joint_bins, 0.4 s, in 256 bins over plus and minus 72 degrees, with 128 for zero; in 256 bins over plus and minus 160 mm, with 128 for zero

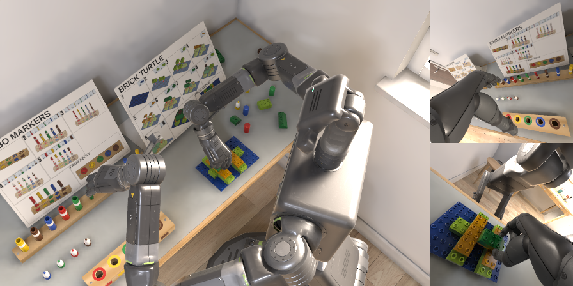R joints 48 47 -76 101 97 -85 -106, 282 -184 55, 0 4 -100, -89 46 2, 15, tips 16 26 124, 16 66 125, 6 45 63, -10 43 56, -22 42 51. L joints 66 33 -48 116 45 -107 57, 470 136 336, 0 0 -100, -100 0 0, 96, tips 15 12 123, 21 -106 124, 4 -106 125, -13 -107 122, -28 -104 102. Torso joints 371. Base. Camera 92 596 1455, 14 -51 -85, -95 -32 4

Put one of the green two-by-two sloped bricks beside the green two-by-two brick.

127 128 128 129 128 128 129 1 128 128 128 128 128 128 128 128 128 128 128 128 128 128 128 128 128 128 128 128 128 128 255 128 128 128 128 128 128 128 128 128 128 128 128 128 128 128 128 128 128 128
